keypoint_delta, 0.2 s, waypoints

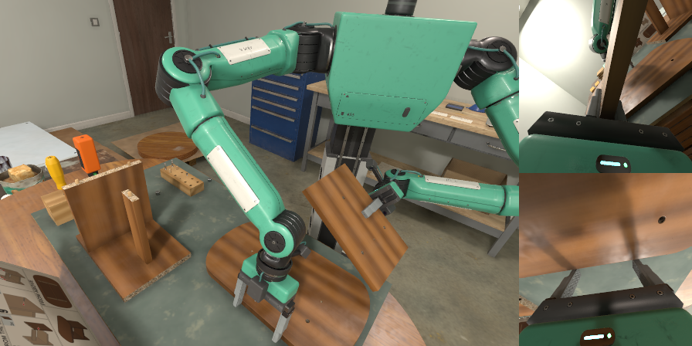R 30 556 324, -18 96 -21, 76 0 -65, 99. L 293 437 532, -71 2 -71, -39 82 41, 16. Base. Camera 772, 3 53 85, 100 -6 0

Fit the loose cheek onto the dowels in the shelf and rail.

R526502528501502508507502501 L508488489500483501492515509 B500500500
